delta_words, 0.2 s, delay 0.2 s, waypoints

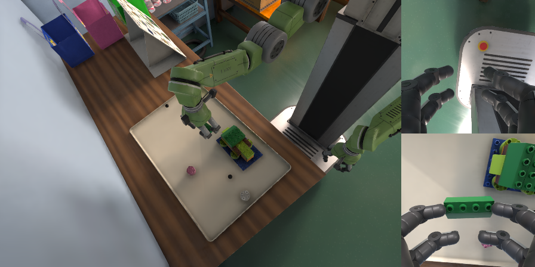R -106 646 336, 0 100 0, 72 0 -69, 54, tips 19 -34 132, 18 36 133, -18 20 127, -18 -19 127. L 436 957 282, 0 100 0, -71 0 70, 40, tips 18 28 146, 18 -28 146, -18 -28 146, -18 28 146. Base. Camera 1516, -15 89 43, 99 17 0

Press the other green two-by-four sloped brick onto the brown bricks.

R right 67 near 39 ccw 37 close 16t500510495i500482493m500500500r500500500 L right 0 cw 1 open 1t500500500i500499500m500499500r500501500 B500500500
